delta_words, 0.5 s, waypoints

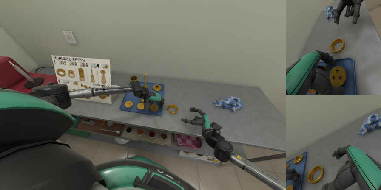R 253 506 277, -59 49 64, 74 0 68, 83, tips 15 -2 125, 24 96 125, 6 96 125, -10 40 66, -21 39 60. L 69 536 358, 2 100 1, -95 2 -30, 68, tips 15 -5 124, 24 -88 125, 6 -88 125, -10 -40 66, -21 -39 59. Base. Head 23 46. Camera 559, -2 76 65, 100 3 0

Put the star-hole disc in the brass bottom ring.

R right 0 open 1t500500500i499500500m500500500r500500499l500500500 L right 0 close 17t500492500i500509500m500509500r500500500l500500500 B500500500
